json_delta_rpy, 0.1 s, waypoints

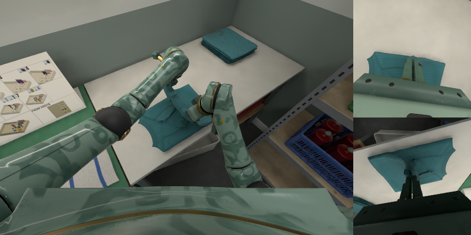R 423 -70 963, 32 20 -93, -57 82 -2, 5. L 606 59 961, 39 26 -88, 57 -82 1, 4. Base. Head 0 58. Camera 105 2 1454, 53 0 -85, 0 -100 0

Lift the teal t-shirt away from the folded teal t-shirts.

{"right": {"position": {"x": -0.2, "y": -2.1, "z": -0.7}, "rotation": {"roll": 0.3, "pitch": 0.3, "yaw": 0.7}, "grip": 0.00}, "left": {"position": {"x": 0.2, "y": -1.4, "z": -0.5}, "rotation": {"roll": 0.5, "pitch": 0.6, "yaw": 0.2}, "grip": 0.06}, "base": {"forward": -11.3, "left": 16.5, "turn_left": 0.0}, "head": {"pan": -0.5, "tilt": -0.1}}
